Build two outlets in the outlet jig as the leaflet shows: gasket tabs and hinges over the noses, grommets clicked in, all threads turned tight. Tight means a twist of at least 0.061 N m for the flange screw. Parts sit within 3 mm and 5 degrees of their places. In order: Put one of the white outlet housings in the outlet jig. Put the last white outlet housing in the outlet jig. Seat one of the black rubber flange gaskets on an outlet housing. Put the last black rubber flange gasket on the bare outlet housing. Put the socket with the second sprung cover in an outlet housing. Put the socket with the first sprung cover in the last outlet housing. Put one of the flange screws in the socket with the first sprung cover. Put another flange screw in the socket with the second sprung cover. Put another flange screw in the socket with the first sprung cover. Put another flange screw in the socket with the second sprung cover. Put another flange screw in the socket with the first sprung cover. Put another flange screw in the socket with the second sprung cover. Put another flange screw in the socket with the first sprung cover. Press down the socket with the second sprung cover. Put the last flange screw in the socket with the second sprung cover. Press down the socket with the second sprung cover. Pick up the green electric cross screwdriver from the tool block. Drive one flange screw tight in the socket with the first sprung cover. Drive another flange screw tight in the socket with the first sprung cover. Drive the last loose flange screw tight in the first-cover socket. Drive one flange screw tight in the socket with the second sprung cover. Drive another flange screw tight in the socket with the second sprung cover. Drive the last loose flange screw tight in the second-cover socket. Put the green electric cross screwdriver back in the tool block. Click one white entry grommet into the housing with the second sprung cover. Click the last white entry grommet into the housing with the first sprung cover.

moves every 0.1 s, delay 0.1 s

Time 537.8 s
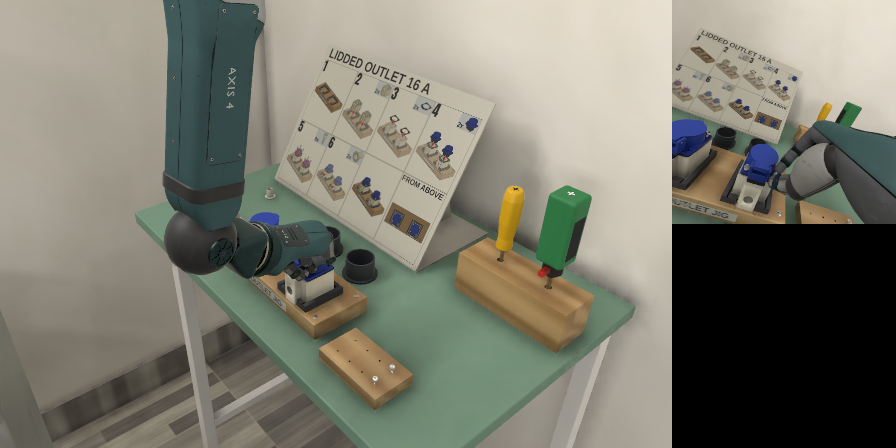C533 R498625418504590544587475543000t515536625i516556625m506544572e478498387

hold
hold
hold
hold
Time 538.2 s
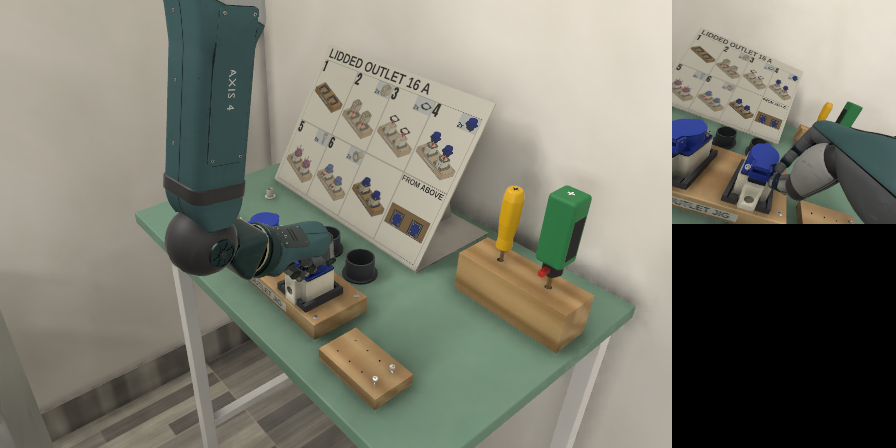C533 R498625419504590544587475543000t515536625i516556625m506544572e478499387

hold
hold
Ri500499500
Rt500501500
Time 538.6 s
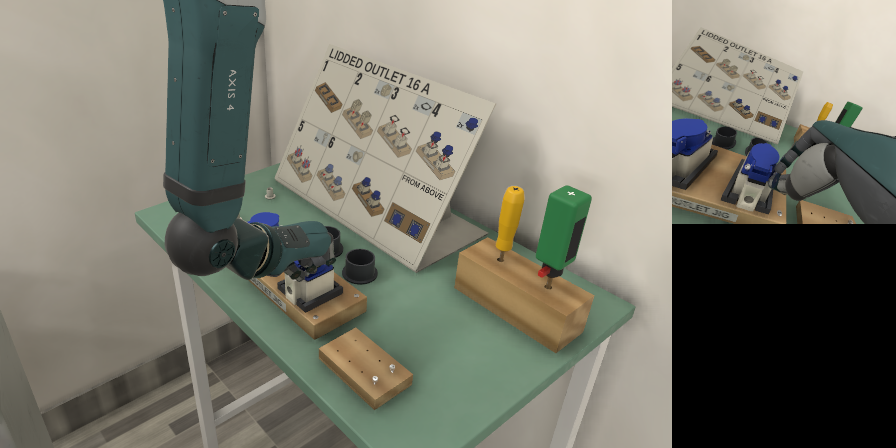C533 R498625419504590544587475543000t515537625i516556625m506544572e478499387

R501500500t500499500i500501500
Rt500496500i500503500
hold
hold
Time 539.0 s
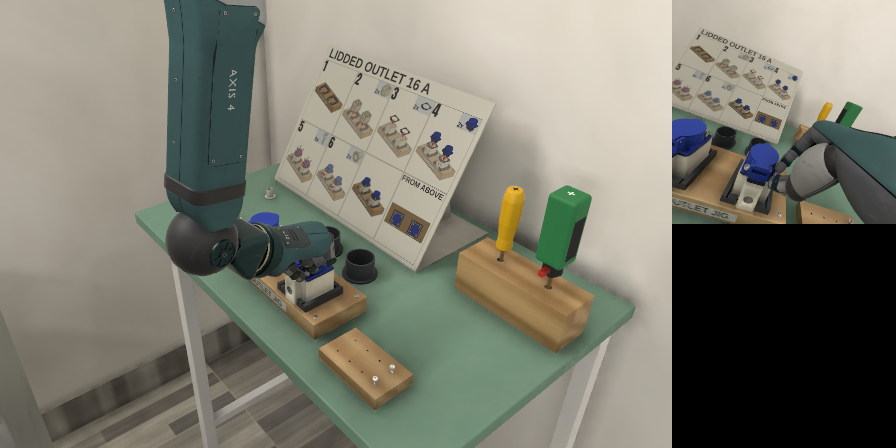C533 R498625419504590544587475543001t515534625i516558625m506544572e478499387

Rt500499500i499502500m500500501
hold
hold
R500501499i500501500m500500501
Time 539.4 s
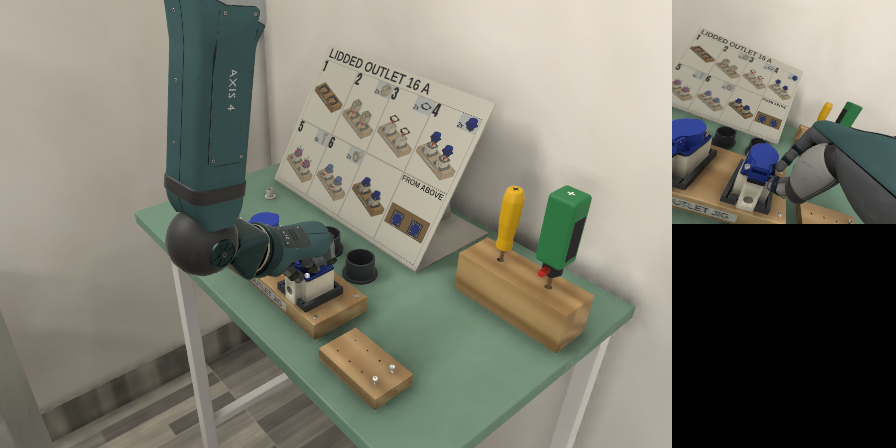C533 R498625419505590544587475543004t515533625i516559625m506544573e478499387

R501502497
hold
R501500498500500500500
hold
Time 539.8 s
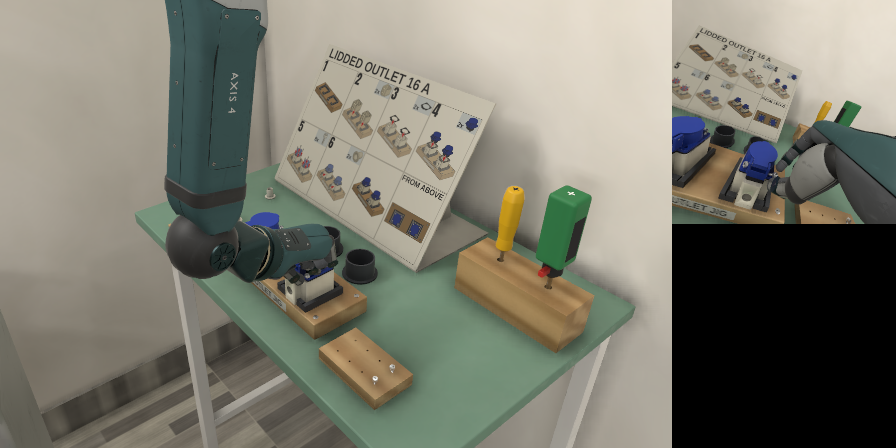C533 R499626418505590543587475542004t515533625i516560625m506544574e479499387

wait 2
Rt500506500i500496500
hold
Rt500506500i500495500
Rt500505500i501495500
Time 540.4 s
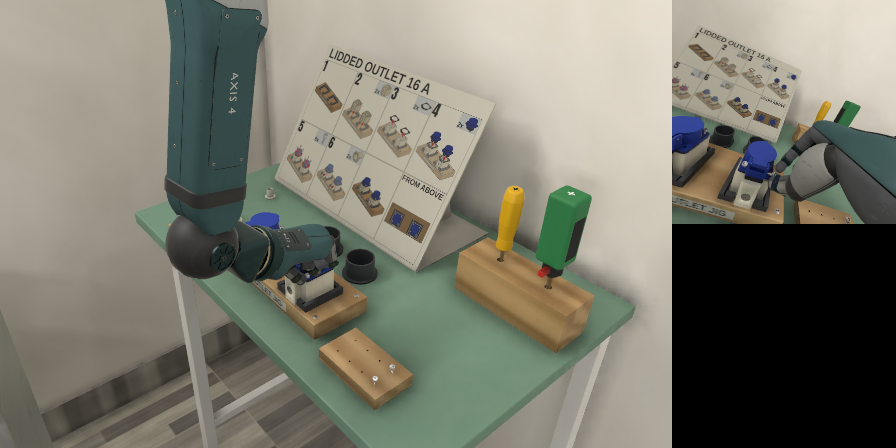C533 R499626418505590543587475542000t515536625i516557625m506544574e479499387

Rt500502499i500499499
Rm500499499
Ri500500499
R501501500500500500500
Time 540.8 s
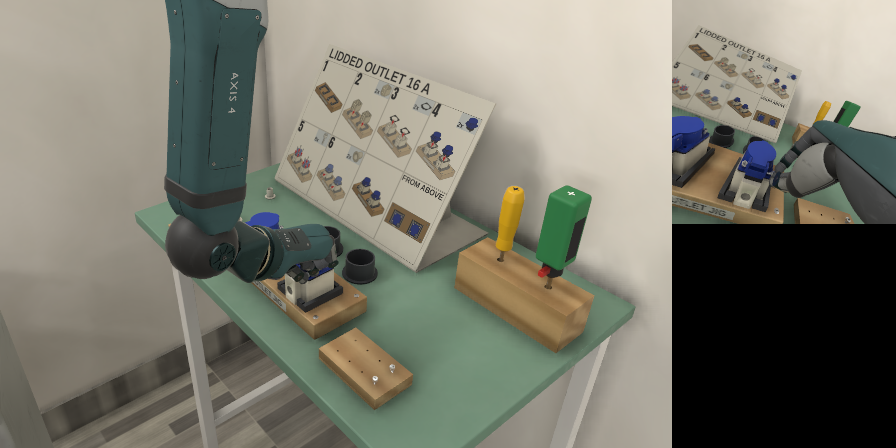C533 R499626418505590543587475542000t515539624i516556625m506544574e479499386

R501500501m500500499
R501499502
R500499503
R500500503t501500500
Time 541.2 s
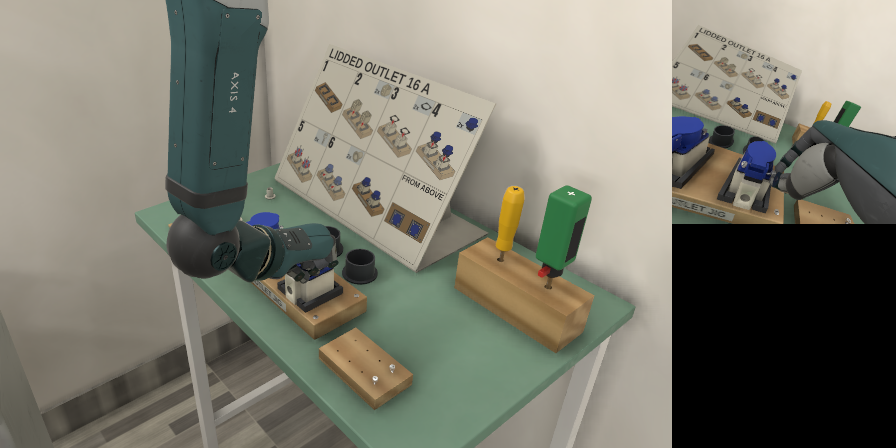C533 R499626418505590543587475542000t515539624i516556625m506544573e479499386

hold
R500501501500500500500
hold
Rt499503501i500497501m500500502
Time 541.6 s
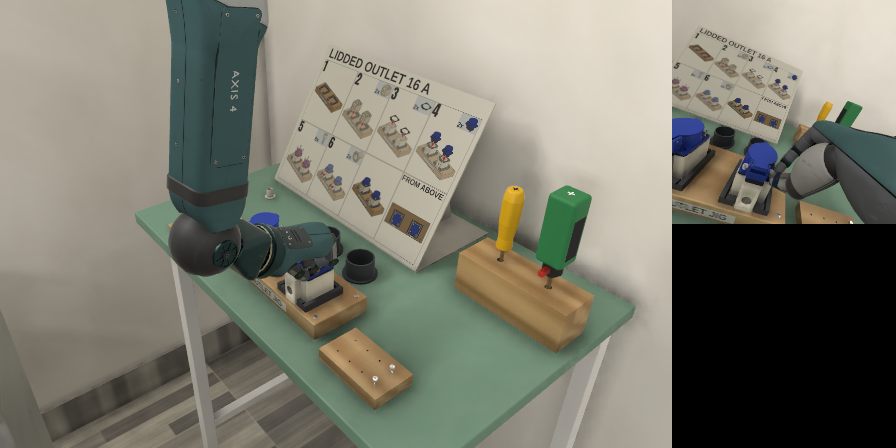C533 R499626419505590543587475543000t516539624i516556625m506544573e479499387

hold
Rt500504500i501495500
Rm500500499
Rt500503499
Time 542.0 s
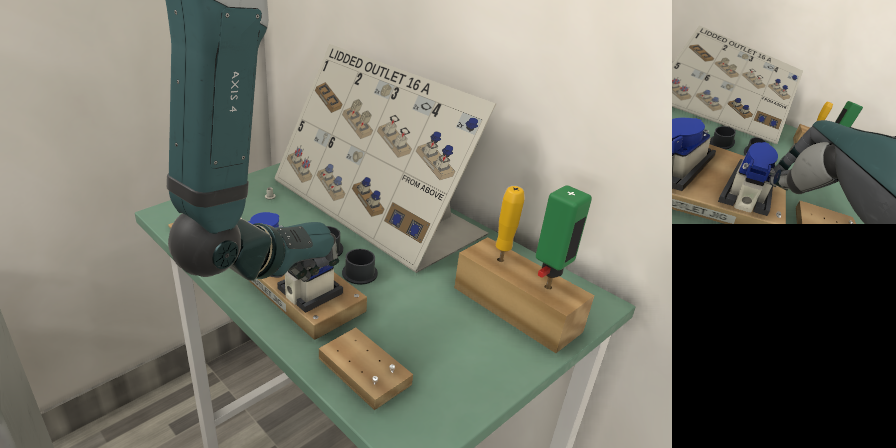C533 R499626419505590543587475543000t515541625i516553626m506543574e479499387

Ri500497499
hold
hold
R504491492499501499500m500500499
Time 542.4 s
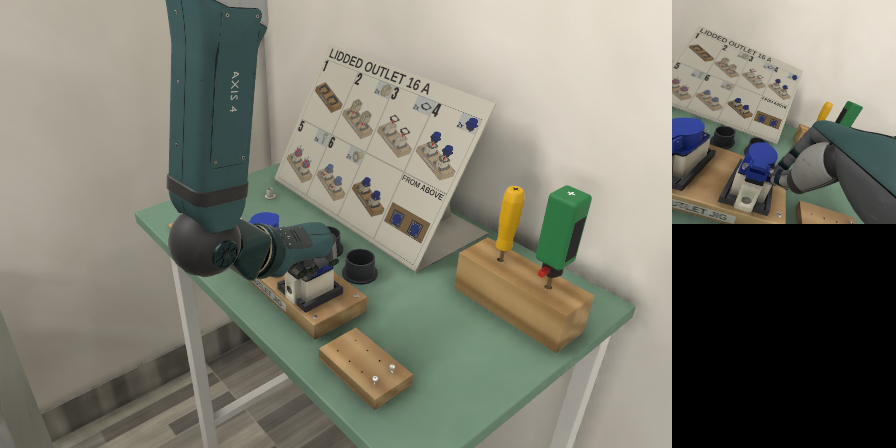C533 R499626419505590543587475543000t515541625i516552626m506543573e479499387

R509486483497502499500t500501500i500499500
R516496473492503500500t501495500i500504500m500500501
R523509465488504502500t501491500i499509500
R527516462486504503500t501490499i499510499
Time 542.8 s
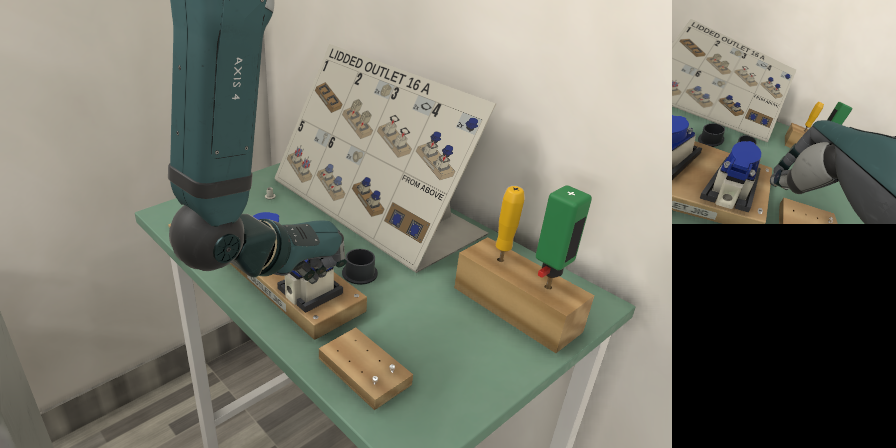C533 R503623412507592538588477542000t514540625i516554626m506543573e482494382

R528518461485503504500
R525516463486502504500
R522514467489502504500
R519513472491502504500
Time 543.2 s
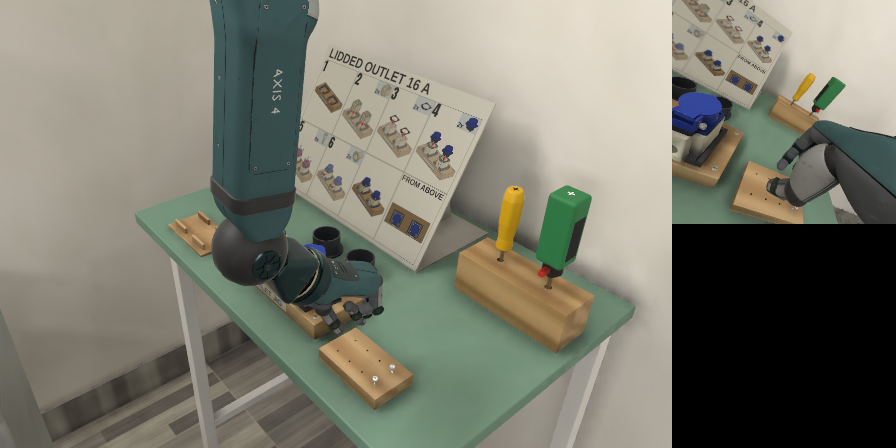C533 R515631395503598518591490541007t515531624i516563625m506544574e490494372

R517512477493501503500
R511512484495500502500
R506512491497500502500
R503508496
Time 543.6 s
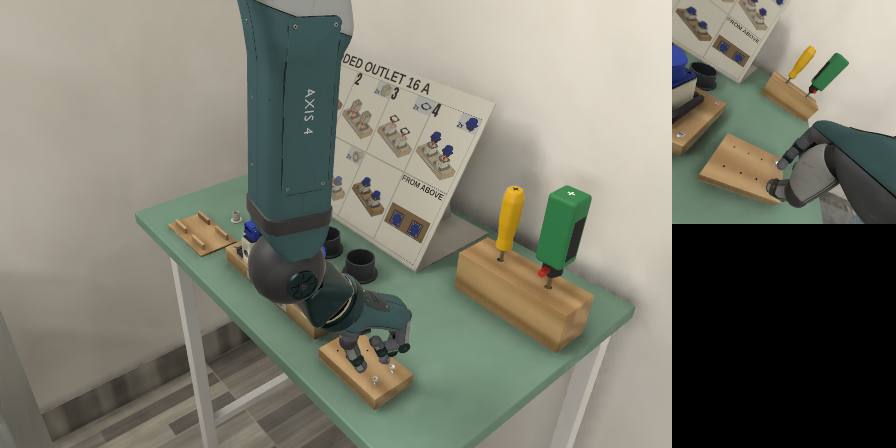C533 R521637386499600507591498540008t516530624i515563625m506544574e494497366

hold
hold
hold
R500503499
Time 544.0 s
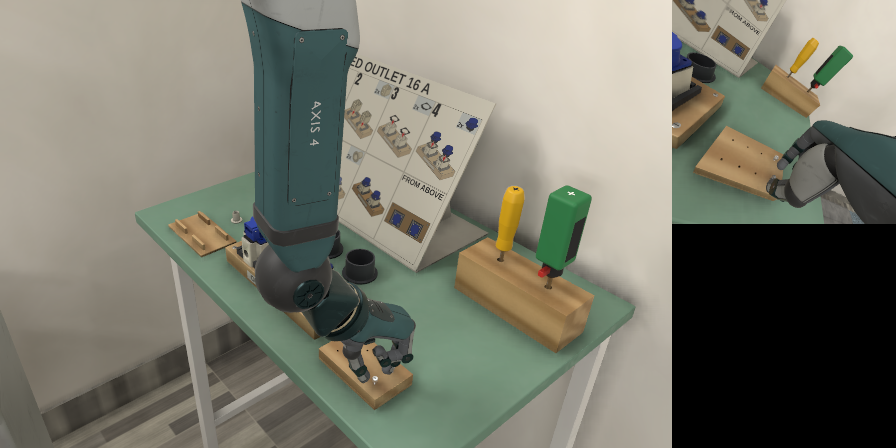C533 R522639385498600506592500540008t516530624i515563625m506544574e495498365

R500506499
R500506499
R500503500
R500501500
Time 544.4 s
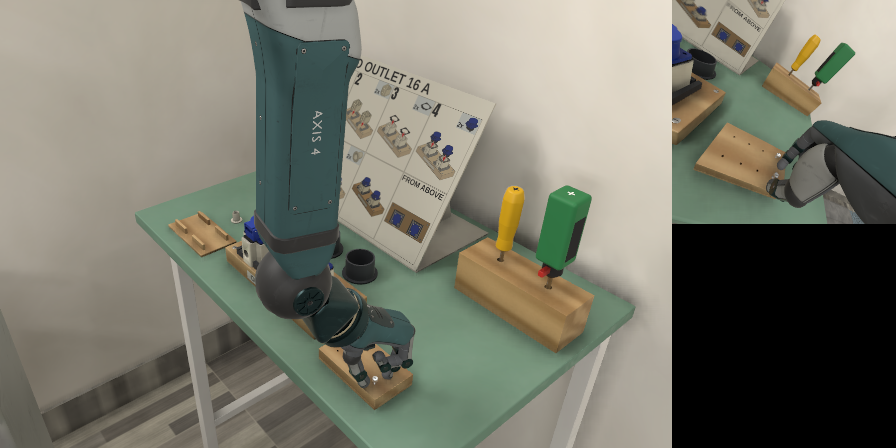C533 R522641384498600505592500540008t516530624i515563625m506544574e496500365

hold
hold
hold
R499501500
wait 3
